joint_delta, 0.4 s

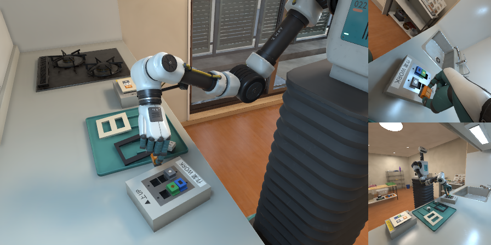R joints 32 6 86 41 -100 -74, 546 -171 114, 19 -3 -98, 14 99 0, 13, tips 15 28 124, 15 66 125, 6 44 66, -10 42 59, -21 41 53. Torso joints 439. Base. Camera 768 357 616, -42 -71 -57, -86 51 0

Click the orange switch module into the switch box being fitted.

R574461362488486371487t501516496i502484495m500500497r500501498l500501498 B500500500
